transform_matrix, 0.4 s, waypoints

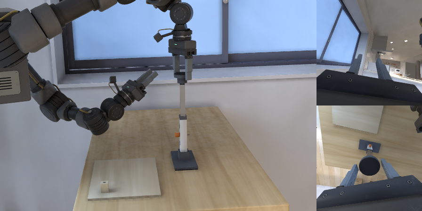R 645 -168 1066, -1 0 -100, -10 99 0, 67. L 627 76 1034, 82 3 58, 4 -100 0, 41. Base. Camera -36 -1617 1367, 36 90 -25, 92 -38 -3
right matrix: -0.995 -0.100 -0.008 0.645 -0.100 0.995 -0.003 -0.168 0.008 -0.003 -1.000 1.066; gripper: 0.067
left matrix: -0.577 0.035 0.816 0.627 -0.017 -0.999 0.031 0.076 0.816 0.005 0.578 1.034; gripper: 0.041
base: 0.000 0.000 0.000

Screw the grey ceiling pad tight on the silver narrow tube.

right matrix: -0.534 -0.845 -0.002 0.645 -0.845 0.534 -0.008 -0.168 0.008 -0.003 -1.000 1.067
left matrix: -0.578 0.035 0.815 0.627 -0.016 -0.999 0.031 0.076 0.816 0.005 0.578 1.034
